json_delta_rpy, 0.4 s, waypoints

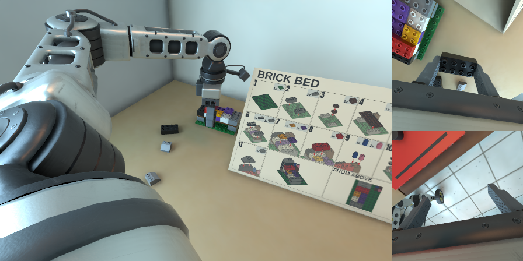R 378 -530 184, 0 0 -100, 0 -100 0, 110. L 408 438 116, 0 -1 -100, -69 -72 1, 62. Base. Head 54 40. Camera 89 69 470, 44 62 -65, 81 -58 0

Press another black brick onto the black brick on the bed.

{"right": {"position": {"x": 0.2, "y": 0.0, "z": -0.1}}, "left": {"position": {"x": 52.7, "y": 100.3, "z": 1.3}, "rotation": {"roll": 0.5, "pitch": -0.2, "yaw": -15.3}, "grip": 0.48}, "base": {"forward": 0.1, "left": 0.0, "turn_left": 0.0}}
